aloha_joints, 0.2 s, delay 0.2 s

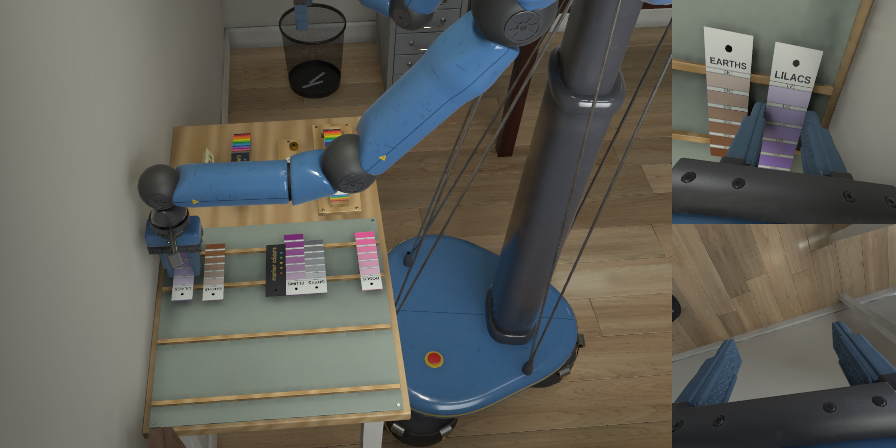R joints 33 15 98 0 -113 -33, 448 -455 94, 0 0 -100, 0 100 0, 94. L joints 7 31 59 0 -90 -90, 613 280 17, 0 1 -100, 99 12 0, 38. Torso joints 695. Base. Camera 260 1079 1121, 5 -64 -77, -100 -6 -1
[0.117, 0.542, 1.036, -0.008, -1.578, -1.563, 0.40, 0.576, 0.268, 1.704, 0.000, -1.973, -0.576, 1.00, 0.695, 0.000, 0.000, 0.000]

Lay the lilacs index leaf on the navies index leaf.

[0.068, 0.433, 1.359, -0.009, -1.793, -1.516, 0.36, 0.577, 0.268, 1.704, 0.000, -1.973, -0.577, 1.00, 0.695, 0.000, 0.000, 0.000]
